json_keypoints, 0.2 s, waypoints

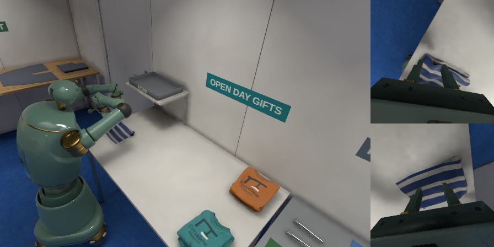R 421 51 92, 14 -3 -99, 16 99 -1, 51. L 551 141 91, 2 -6 -100, 40 -92 6, 46. Base. Camera -31 -1252 997, 56 60 -56, 76 -65 5
{"right": {"points": [404.8, 55.4, 210.7, 415.3, 16.6, 92.2, 426.8, 86.4, 91.5]}, "left": {"points": [548.8, 148.6, 210.9, 563.7, 110.9, 93.3, 537.7, 171.1, 89.1]}, "base": [0.0, 0.0, 0.000]}

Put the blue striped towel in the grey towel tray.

{"right": {"points": [420.7, 38.8, 211.6, 424.0, 1.5, 92.2, 444.2, 69.4, 92.6]}, "left": {"points": [549.9, 147.5, 210.8, 567.5, 112.1, 92.8, 534.2, 168.6, 89.2]}}
